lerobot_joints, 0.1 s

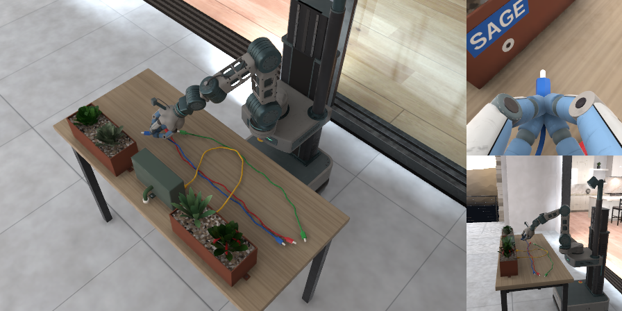R joints -29 47 -5 128 21 18 151, 566 -165 65, 44 -51 -74, -88 -8 -47, 0, tips 0 -8 159, 11 0 160, 0 12 160, -13 0 160. Torso joints 362. Camera 1175 915 1415, -43 -45 -78, -72 70 -1
{"j1.pos": -28.5, "j2.pos": 47.3, "j3.pos": -5.3, "j4.pos": 128.0, "j5.pos": 21.0, "j6.pos": 17.9, "j7.pos": 151.1, "grip.pos": 0, "thumb_x.pos": 0.0, "thumb_y.pos": -7.7, "thumb_z.pos": 159.4, "index_x.pos": 10.5, "index_y.pos": 0.0, "index_z.pos": 159.7, "middle_x.pos": 0.0, "middle_y.pos": 11.6, "middle_z.pos": 159.7, "ring_x.pos": -13.0, "ring_y.pos": 0.0, "ring_z.pos": 159.6, "t1.pos": 362.0}

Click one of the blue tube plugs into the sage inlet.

{"j1.pos": -21.9, "j2.pos": 49.5, "j3.pos": -10.3, "j4.pos": 132.2, "j5.pos": 7.9, "j6.pos": 16.4, "j7.pos": 141.6, "grip.pos": 0, "thumb_x.pos": 0.0, "thumb_y.pos": 5.3, "thumb_z.pos": 152.1, "index_x.pos": -7.1, "index_y.pos": 0.0, "index_z.pos": 149.5, "middle_x.pos": 0.0, "middle_y.pos": -7.2, "middle_z.pos": 149.1, "ring_x.pos": 5.2, "ring_y.pos": 0.0, "ring_z.pos": 149.7, "t1.pos": 362.0}
